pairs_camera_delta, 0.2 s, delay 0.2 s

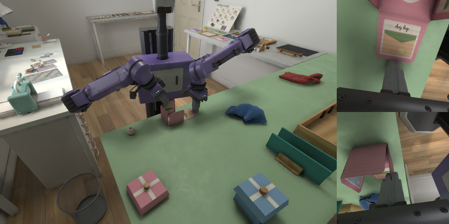R -12 -47 779, 49 54 69, -45 -51 73, 0. L 133 -11 838, 1 79 62, -46 -54 70, 0. Base. Camera 519, -1 -79 -61

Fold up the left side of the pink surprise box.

R: position x=+1 y=+1 z=+1 rotation rx=+0.2 ry=+0.1 rz=-0.4 grip=+1 | L: position x=-5 y=-10 z=-12 rotation rx=-0.3 ry=+0.2 rz=+0.6 | base forward=+0 left=+0 turn_left=+0.0
